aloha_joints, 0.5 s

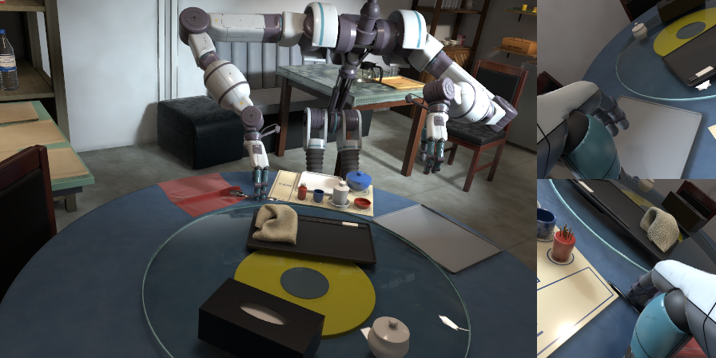R joints 61 92 -83 126 17 -35 76, 458 -453 21, -2 0 -100, 100 1 -2, 119, tips 21 -14 152, 30 130 153, 6 130 154. L joints 70 45 -55 128 37 -87 54, 622 99 206, 1 -1 -100, -98 20 -1, 77, tips 21 -9 153, 30 -106 155, 6 -106 155. Torso joints 484. Base. Camera 1977 -734 794, -88 19 -43, 16 98 9
[1.217, 0.790, -0.962, 2.233, 0.637, -1.514, 0.946, 0.65, 0.021, -0.009, 0.153, 0.030, -0.106, 0.155, 0.006, -0.106, 0.155, 1.061, 1.608, -1.448, 2.198, 0.305, -0.604, 1.318, 1.00, 0.021, -0.014, 0.152, 0.030, 0.130, 0.153, 0.006, 0.130, 0.154, 0.484, 0.000, 0.000, 0.000]

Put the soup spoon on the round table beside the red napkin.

[1.217, 0.791, -0.962, 2.233, 0.637, -1.513, 0.946, 0.65, 0.022, -0.008, 0.153, 0.030, -0.106, 0.155, 0.006, -0.107, 0.155, 1.067, 1.618, -1.435, 2.208, 0.342, -0.609, 1.290, 1.00, 0.022, -0.013, 0.152, 0.030, 0.131, 0.154, 0.006, 0.130, 0.155, 0.484, 0.000, 0.000, 0.000]
